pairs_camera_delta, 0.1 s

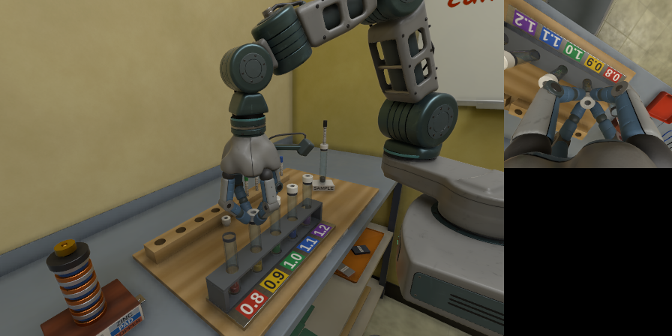R 2 88 493, 5 93 36, -82 24 -51, 17, tips 0 -19 154, 18 0 155, 0 17 154, -18 0 155. Base. Camera 424, -6 -93 -36

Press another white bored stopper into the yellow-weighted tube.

position x=+2 y=+10 z=+5 rotation rx=+0.2 ry=+0.2 rz=-0.6 grip=-15 thumb thumb_x=+0 thumb_y=+22 thumb_z=-13 index index_x=-35 index_y=+0 index_z=-25 middle middle_x=+0 middle_y=-34 middle_z=-25 ring ring_x=+34 ring_y=+0 ring_z=-25 | base forward=+0 left=+0 turn_left=+0.0
